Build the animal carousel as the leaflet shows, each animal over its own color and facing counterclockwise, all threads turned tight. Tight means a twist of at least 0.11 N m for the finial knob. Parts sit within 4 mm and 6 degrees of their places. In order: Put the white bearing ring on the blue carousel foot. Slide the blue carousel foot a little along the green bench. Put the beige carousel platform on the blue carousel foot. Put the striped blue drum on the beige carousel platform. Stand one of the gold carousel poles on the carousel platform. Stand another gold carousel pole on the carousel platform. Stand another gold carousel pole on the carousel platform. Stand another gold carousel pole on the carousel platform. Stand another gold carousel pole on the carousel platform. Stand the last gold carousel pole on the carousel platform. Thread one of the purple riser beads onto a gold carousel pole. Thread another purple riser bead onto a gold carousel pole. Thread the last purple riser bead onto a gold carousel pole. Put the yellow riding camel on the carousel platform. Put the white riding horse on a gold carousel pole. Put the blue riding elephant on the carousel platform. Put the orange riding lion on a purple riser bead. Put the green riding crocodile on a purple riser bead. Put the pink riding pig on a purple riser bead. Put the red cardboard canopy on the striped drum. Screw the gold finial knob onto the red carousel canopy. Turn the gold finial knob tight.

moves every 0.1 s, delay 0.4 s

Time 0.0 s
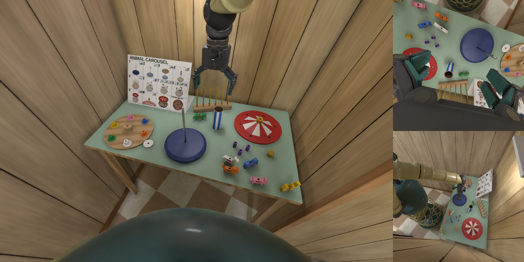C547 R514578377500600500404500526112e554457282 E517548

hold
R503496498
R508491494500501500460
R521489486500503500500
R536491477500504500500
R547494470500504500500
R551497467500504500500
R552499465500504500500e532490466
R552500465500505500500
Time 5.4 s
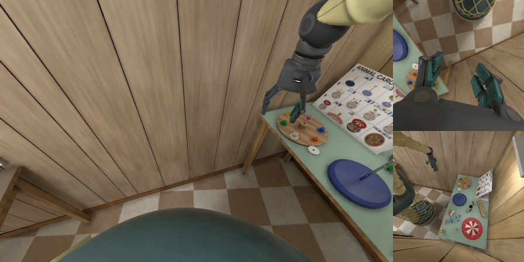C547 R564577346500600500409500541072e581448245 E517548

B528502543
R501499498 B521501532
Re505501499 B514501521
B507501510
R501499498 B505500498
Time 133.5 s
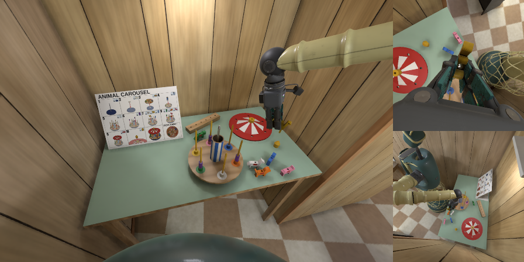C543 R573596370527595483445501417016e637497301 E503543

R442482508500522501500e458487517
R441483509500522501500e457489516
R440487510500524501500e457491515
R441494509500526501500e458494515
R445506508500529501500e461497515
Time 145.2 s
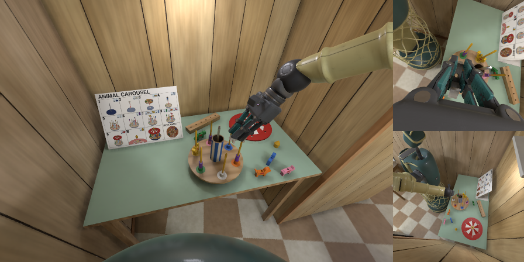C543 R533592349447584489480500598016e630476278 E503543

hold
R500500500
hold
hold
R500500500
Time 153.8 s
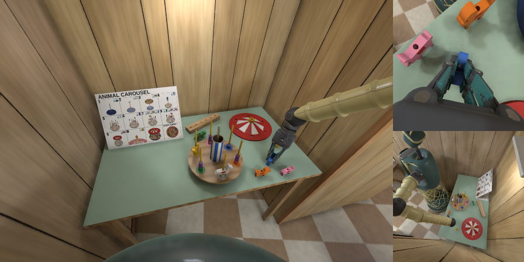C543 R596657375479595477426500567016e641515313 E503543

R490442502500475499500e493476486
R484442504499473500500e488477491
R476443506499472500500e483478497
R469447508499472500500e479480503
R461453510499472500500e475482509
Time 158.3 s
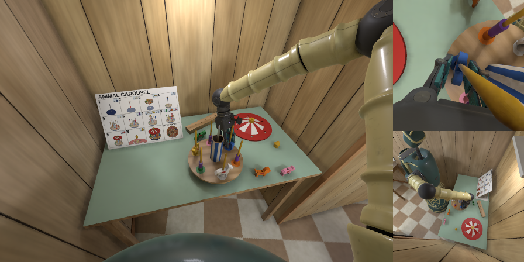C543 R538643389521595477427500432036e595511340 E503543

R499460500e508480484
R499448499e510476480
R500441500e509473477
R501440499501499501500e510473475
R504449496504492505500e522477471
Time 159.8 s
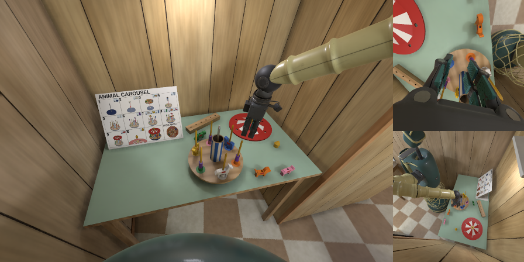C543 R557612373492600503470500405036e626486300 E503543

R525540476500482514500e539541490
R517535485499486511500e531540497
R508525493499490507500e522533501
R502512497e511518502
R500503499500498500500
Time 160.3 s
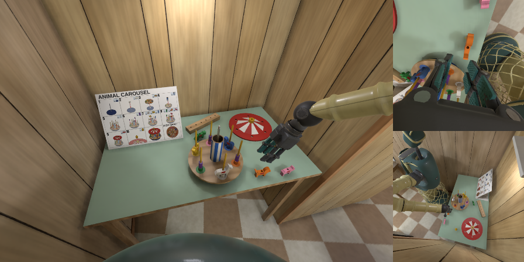C543 R576633357465593498505500400036e648497286 E503543

hold
hold
R500509501
R502520502
R501528501500499500500
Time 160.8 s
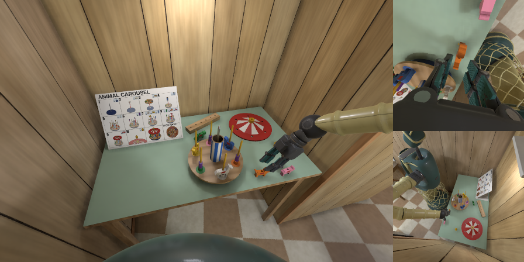C543 R579642354457590492518500402036e658511285 E503543

R500530500
R500526500
R500518500
R500509500
hold
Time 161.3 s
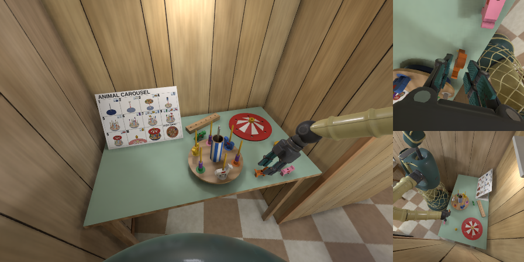C543 R580651354457590491519500402036e658515290 E503543

hold
R499499499500500500464
hold
hold
hold
hold
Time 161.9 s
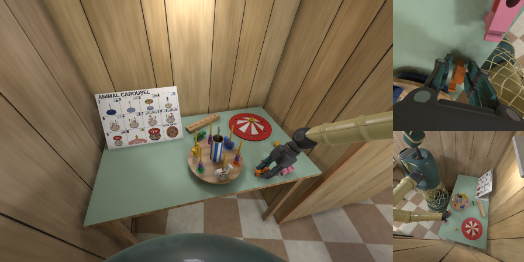C543 R580658355457590492519500402036e658519294 E503543

hold
R500489500
R499477500500497500500
R498462500500490500500
R497451501500484500500
R495443502500480500500
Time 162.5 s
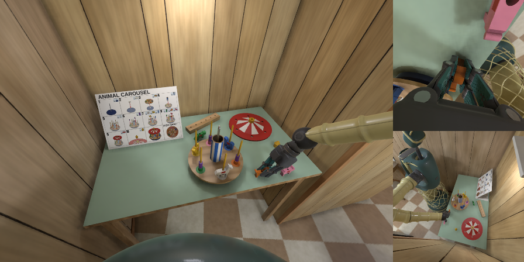C543 R580658354457590492519500402016e658519294 E503543

R492441503499478500500
R486442505499477500500
R480443507499477500500
R473447510500477500500
R467450512500476500500
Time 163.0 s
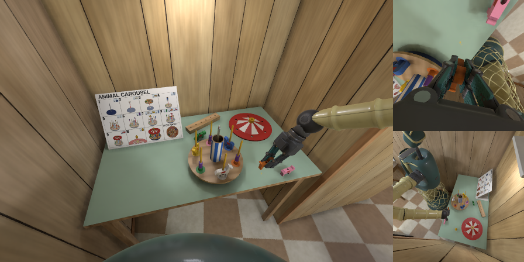C543 R579637355459590484538501408016e658512286 E503543

R461457515499477500500
R457465517499477500500
R457477516500477500500
R463489513500478501500
R475502509500482501500
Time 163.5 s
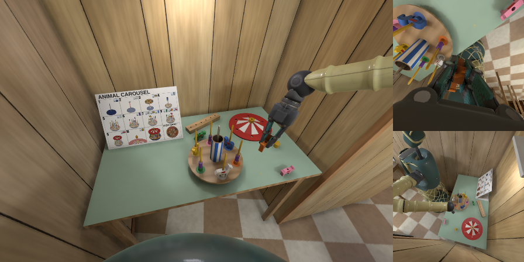C543 R567607359470590469573500432016e649501290 E503543

R488511505500488501500
R496510501500494501500
R499504500500498500500
hold
hold
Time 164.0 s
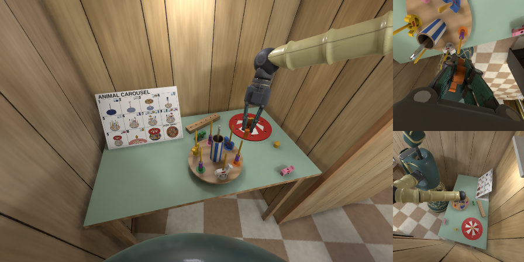C543 R549597366485590459594500465016e631497307 E503543

R501505500500499500500
R501510501
R500513501
R500513501
R500513500
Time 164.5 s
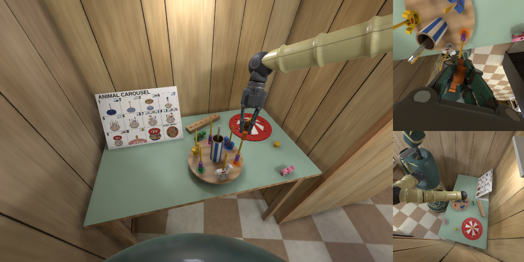C543 R547600366487590458596500470016e629498310 E503543

R500513500
R500513500
R499513499
R499514499
R500517500
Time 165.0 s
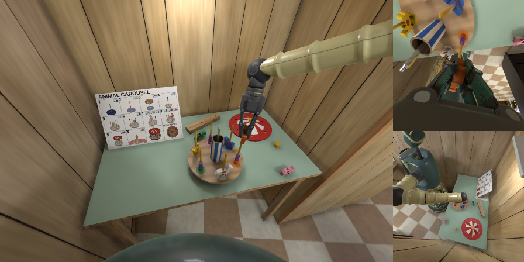C543 R548606367487590458596500471016e629500313 E503543

R500528500
R499538500
R499540500e499520516
R500535500
R500527499
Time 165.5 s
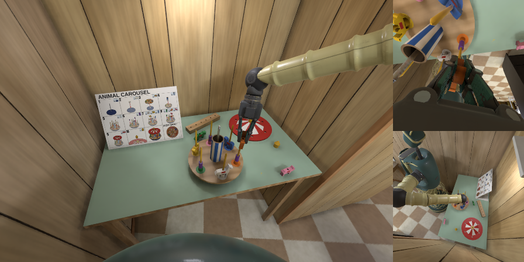C543 R548614367487590458596500471016e628503316 E503543

R500517500501500500520
R499508500
hold
hold
hold
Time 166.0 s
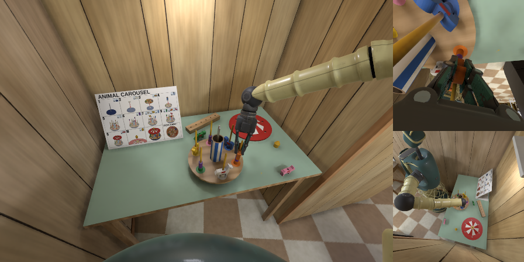C543 R547633367487590457596500471016e627512323 E503543

hold
R500490500
R500479500
R500464499
R499454499
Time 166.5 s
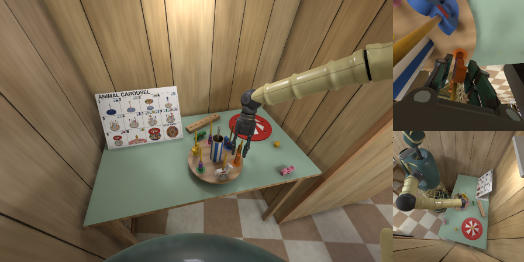C543 R547635367487590458596500471036e627513324 E503543

R499446502
R499445505501501499500
R497452515503504498500
R494464528506507497500
R491482543510509496500
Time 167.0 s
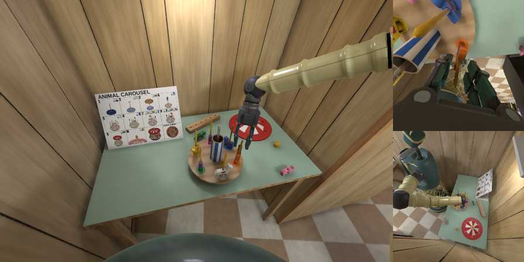C543 R548618367487590458596500471036e628506318 E503543

R489497552513511494500
R485507555515513493500
R480512553515514492500e458490520
R471515547515515490500e447487521
R463516541516515489500
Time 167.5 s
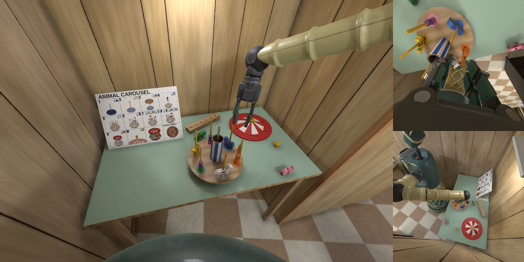C543 R545600381488595471592500461036e624495313 E503543

R455515531516515489500
R451514521514514489500e430489516
R451518514512512489500e431497516
R453526511511511490500e424500514
R459536508509510491500e424506513
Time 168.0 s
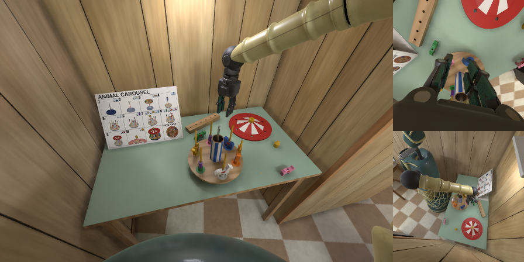C543 R530607406500600499578499438036e598489323 E503543

R465544505507508492500e431515515
R478549503505505495500
R487551502503503497500
R494541501
R497529500
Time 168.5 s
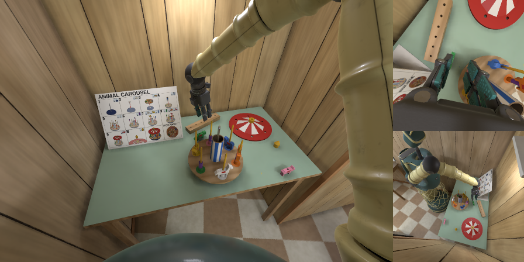C543 R506620412520597515563499423036e559488331 E503543

R500514499501500500500
hold
hold
hold
R499510500500499500500
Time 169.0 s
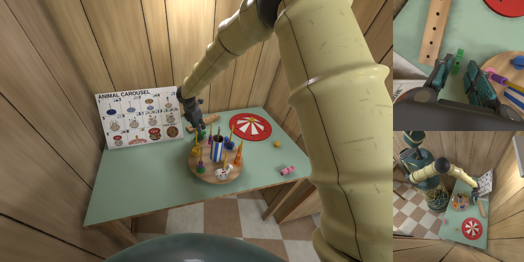C543 R501641413525595518560499420036e541499338 E503543

R499521500
R499530500500499500500
R500532500
R500526500
R500518500
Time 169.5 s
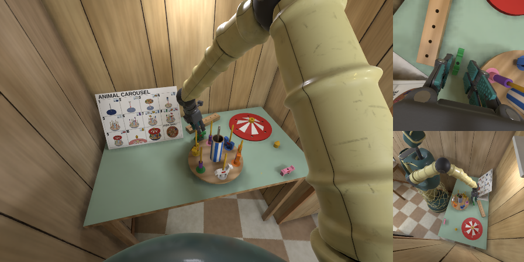C543 R500644413525595519561500420036e539500339 E503543

R500508500
hold
hold
R499500500500500500464
hold
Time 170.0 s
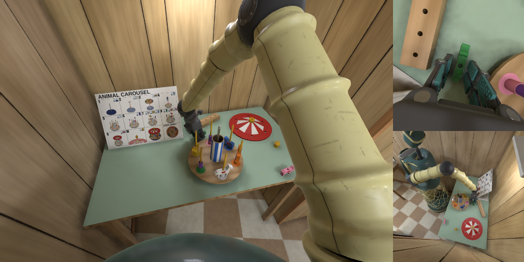C543 R501657413525595519561500421036e534508343 E503543

hold
hold
hold
hold
R500490499500501500500
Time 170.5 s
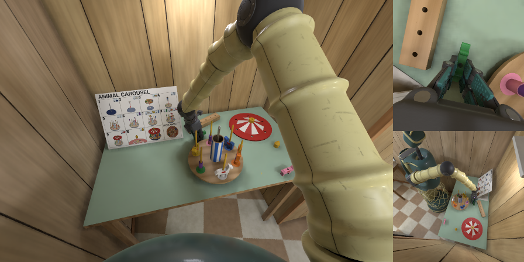C543 R500657413525595519561500421016e534509343 E503543

R500477499500503500500e509487494
R500460500500509500500
R501449500500516500500
R500442500500519500500
R500439499499521500500
R501438498499522500500
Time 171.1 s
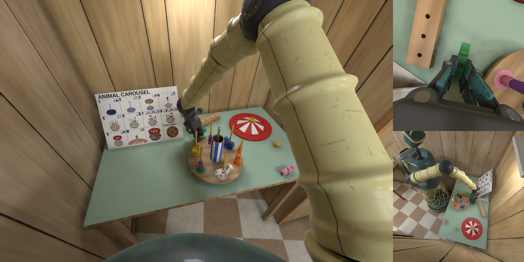C543 R500651413525595518558500419016e535506342 E503543

R501439496499522500500e505476481
R500440490499524499500e503476479
R499444481499526499500
R499450469499529500500
R500460456499530500500
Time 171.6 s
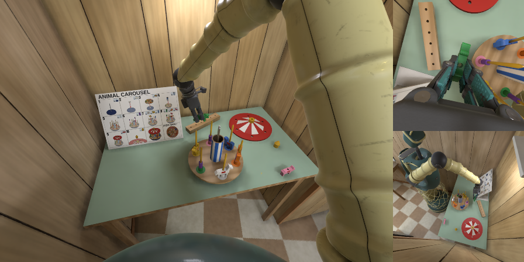C543 R501619412529595508525501403016e539491332 E503543

R501476447499528500500
R500490441499526500500
R500501438499524500500
R500506438498523499500
R500510441498521500500
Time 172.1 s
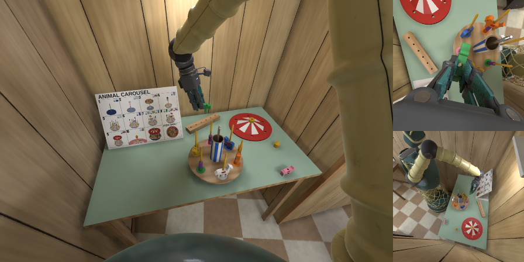C543 R501594397529595493475501403016e539476317 E503543

R500512447499520500500
R500513461499516500500
R500512475499512500500
R500508489
R500503497499502500500
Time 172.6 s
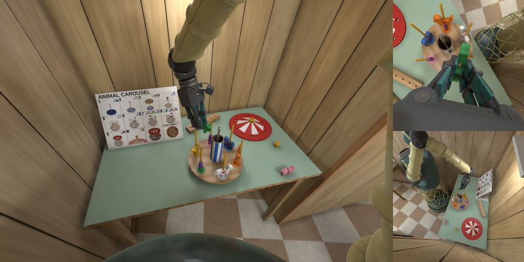C543 R502596365524595482438500421016e536463299 E503543

R500500499
hold
R500501499
R500505498500501500500
R500509497
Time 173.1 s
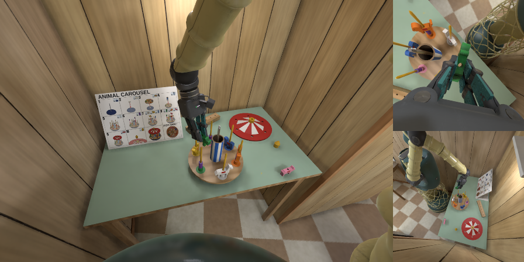C543 R502600356521595477427500431016e534461294 E503543

R500512498
R500513499
R500513500
R500513500
R500513499
R500513499
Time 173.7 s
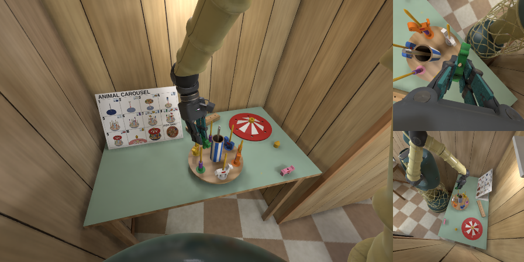C543 R502603355521595477427500432016e533462296 E503543

R500515500
R500518500
R500528500e499513520
R500537500e506520530
R500540501e503522529
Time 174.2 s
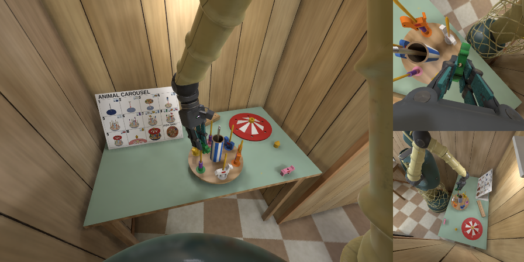C543 R502610355521595477427500432016e531465300 E503543

R500536500e495520523
R499525499
R499516499501500500520
R500508500
hold
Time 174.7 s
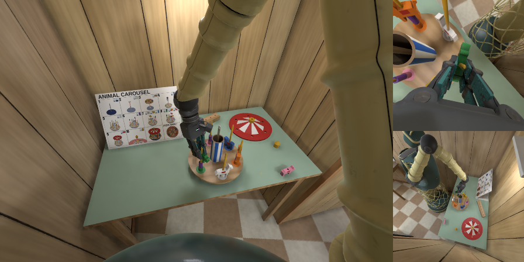C543 R502627355521595476427500432016e531473312 E503543

hold
hold
hold
R500500500
hold
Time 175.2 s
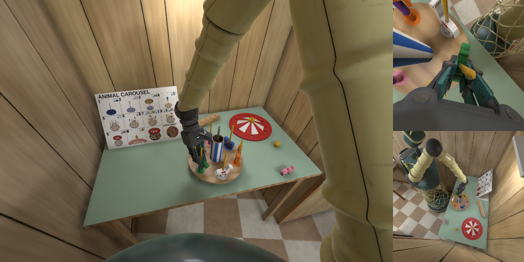C543 R502635355521595477427500432016e528478316 E503543

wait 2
R500490500
R500478500
R500462500
R500451499500501500500
R501443500500506500500
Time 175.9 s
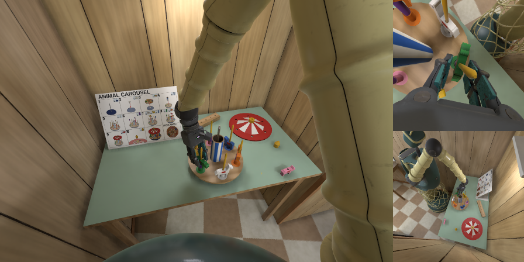C543 R502635355521595477427500432036e528478316 E503543

R504442500499512500500
R515446500499521500500
R527455500499528500500
R540471499499530500500
R551486500499530500500
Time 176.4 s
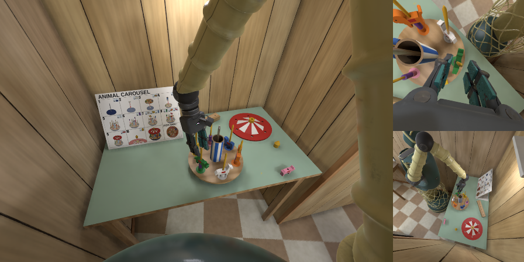C543 R502614355520595477424500435036e535467304 E503543

R556501501499528500500
R558511501499526500500
R557517500500523499500
R557520500500522499500
R557521500500521499500
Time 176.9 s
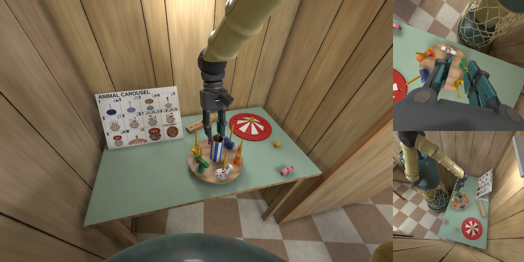C543 R519594355507595470403500476036e549457291 E503543

R557521501500520499500
R556521501500520499500
R556520501500521499500
R557521500500521499500
R556522500500521499500
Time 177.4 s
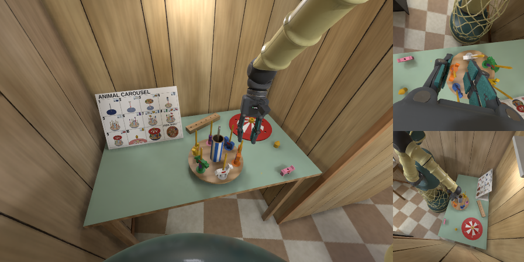C543 R549602356493595470402499521036e565458293 E503543

R555523501500521499500
R553525501500522499500
R551530501500523499500
R548535501500523499500
R540540501500523499500
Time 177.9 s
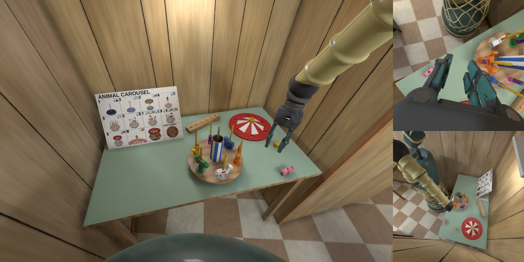C543 R580613357482595474418499557036e582464298 E503543

R530542501500522499500
R517535500501517499500
R507525500501511499500
R500512500
hold
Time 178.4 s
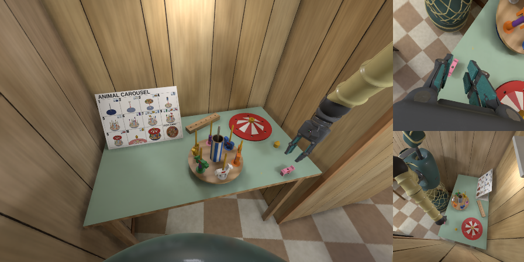C543 R606630358472595483448500586036e599475306 E503543

R499499501500500499500
hold
R499501500
R498509500
R496518500
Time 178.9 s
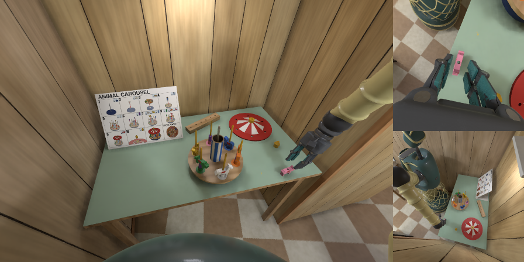C543 R611642358470595489465500593036e606482310 E503543

R497527500
R499530500
R500525500
R500517500
R500508500
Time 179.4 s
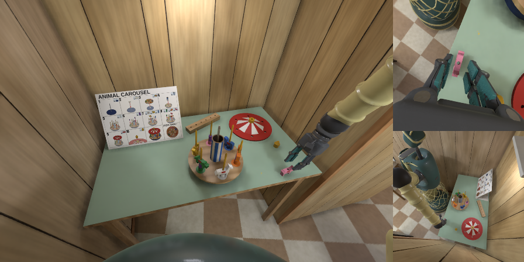C543 R610646358471595489465500594036e607484313 E503543

hold
R499500499
R499500499500499500464
hold
hold
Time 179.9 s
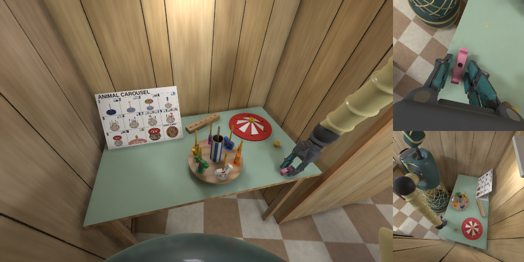C543 R610657358471595489464500593036e610492319 E503543

hold
hold
hold
hold
hold
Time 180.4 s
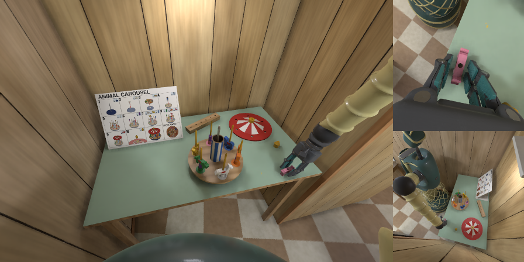C543 R610657358471595488464500593036e610492319 E503543

hold
hold
R500489500500499500500
R499477500500495500500
R496463501501485500500e486476484
R492454502500475500500e480473483
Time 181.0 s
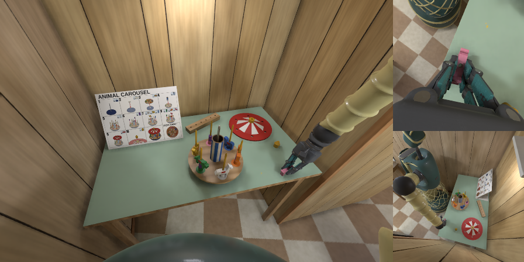C543 R610657358471595488464500593016e610492319 E503543

R487452504499470500500
R482454507499468500500
R476458510500467500500
R471462511500467500500
R465465513500467500500
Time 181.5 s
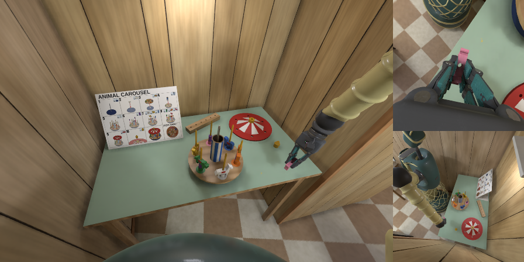C543 R608640359475595482441499581016e605483313 E503543

R460468515500467500500
R456472516500467500500
R453474518500467500500
R451476519500468500500
R450477519500468500500
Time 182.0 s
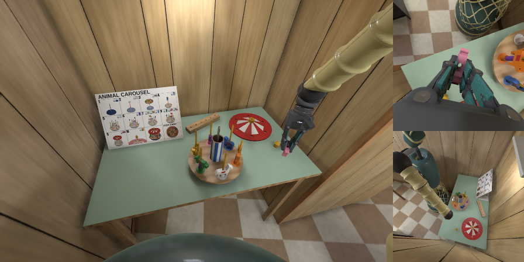C543 R593620364490595471405500532016e590471306 E503543

R449477519500468500500
R449477519500468501500
R450477519500468501500
R450477519500468500500
R450478519500468500500e484500502
